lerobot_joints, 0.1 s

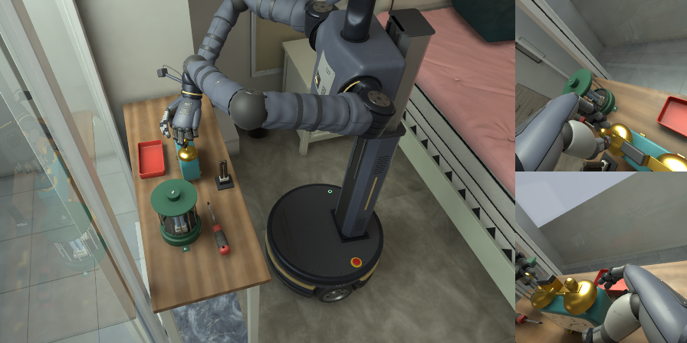R joints 87 48 -122 96 59 12 95, 567 -81 96, -10 88 -47, 99 11 -1, 76, tips 14 1 124, 24 92 126, 7 92 126, -10 40 66, -21 39 59. L joints 106 7 -109 85 83 -102 137, 555 48 181, 0 0 -100, -45 -89 0, 10, tips 14 -34 125, 24 -58 125, 7 -60 126, -10 -41 59, -21 -40 54. Torso joints 668. Base. Camera 517 990 1124, -13 -63 -77, -98 18 1
{"right_j1.pos": 87.4, "right_j2.pos": 47.5, "right_j3.pos": -121.8, "right_j4.pos": 95.8, "right_j5.pos": 59.3, "right_j6.pos": 12.3, "right_j7.pos": 94.9, "right_grip.pos": 79, "right_thumb_x.pos": 14.5, "right_thumb_y.pos": 1.2, "right_thumb_z.pos": 124.4, "right_index_x.pos": 24.1, "right_index_y.pos": 92.2, "right_index_z.pos": 125.6, "right_middle_x.pos": 6.6, "right_middle_y.pos": 92.1, "right_middle_z.pos": 125.7, "right_ring_x.pos": -9.8, "right_ring_y.pos": 40.1, "right_ring_z.pos": 66.1, "right_little_x.pos": -21.2, "right_little_y.pos": 38.8, "right_little_z.pos": 59.2, "left_j1.pos": 105.8, "left_j2.pos": 6.7, "left_j3.pos": -109.1, "left_j4.pos": 85.0, "left_j5.pos": 82.6, "left_j6.pos": -102.2, "left_j7.pos": 136.9, "left_grip.pos": 10, "left_thumb_x.pos": 14.1, "left_thumb_y.pos": -34.1, "left_thumb_z.pos": 124.7, "left_index_x.pos": 23.6, "left_index_y.pos": -57.6, "left_index_z.pos": 125.4, "left_middle_x.pos": 6.9, "left_middle_y.pos": -60.3, "left_middle_z.pos": 125.7, "left_ring_x.pos": -9.5, "left_ring_y.pos": -41.4, "left_ring_z.pos": 59.3, "left_little_x.pos": -21.0, "left_little_y.pos": -40.1, "left_little_z.pos": 53.7, "t1.pos": 667.6, "forward.pos": 0.0, "left.pos": 0.0, "turn_left.pos": 0.0}

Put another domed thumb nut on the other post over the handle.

{"right_j1.pos": 83.1, "right_j2.pos": 47.3, "right_j3.pos": -116.5, "right_j4.pos": 95.8, "right_j5.pos": 59.1, "right_j6.pos": 9.4, "right_j7.pos": 92.9, "right_grip.pos": 79, "right_thumb_x.pos": 14.5, "right_thumb_y.pos": 1.3, "right_thumb_z.pos": 124.4, "right_index_x.pos": 24.1, "right_index_y.pos": 92.4, "right_index_z.pos": 125.6, "right_middle_x.pos": 6.5, "right_middle_y.pos": 91.5, "right_middle_z.pos": 125.6, "right_ring_x.pos": -9.8, "right_ring_y.pos": 40.0, "right_ring_z.pos": 65.9, "right_little_x.pos": -20.9, "right_little_y.pos": 38.8, "right_little_z.pos": 59.2, "left_j1.pos": 105.9, "left_j2.pos": 6.7, "left_j3.pos": -109.1, "left_j4.pos": 85.1, "left_j5.pos": 82.7, "left_j6.pos": -102.3, "left_j7.pos": 136.9, "left_grip.pos": 0, "left_thumb_x.pos": 14.6, "left_thumb_y.pos": -42.0, "left_thumb_z.pos": 122.4, "left_index_x.pos": 23.0, "left_index_y.pos": -54.6, "left_index_z.pos": 124.3, "left_middle_x.pos": 6.7, "left_middle_y.pos": -55.8, "left_middle_z.pos": 123.7, "left_ring_x.pos": -9.6, "left_ring_y.pos": -41.6, "left_ring_z.pos": 59.3, "left_little_x.pos": -21.5, "left_little_y.pos": -40.2, "left_little_z.pos": 54.5, "t1.pos": 666.5, "forward.pos": 0.2, "left.pos": 0.0, "turn_left.pos": 0.0}
